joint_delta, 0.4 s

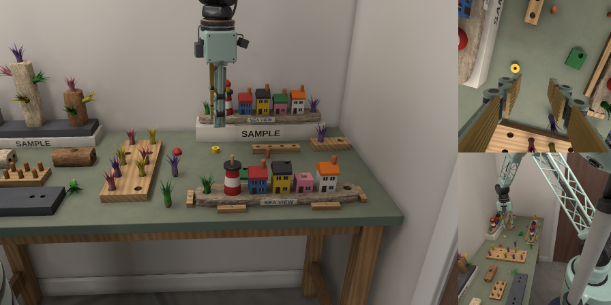R joints -8 41 103 0 39 46, 784 113 146, -4 0 -100, -60 -80 2, 50. Torso joints 144. Base. Camera 55 -567 544, 67 58 -46, 66 -76 -1

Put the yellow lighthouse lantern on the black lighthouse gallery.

R476561476500442524500 B500500500
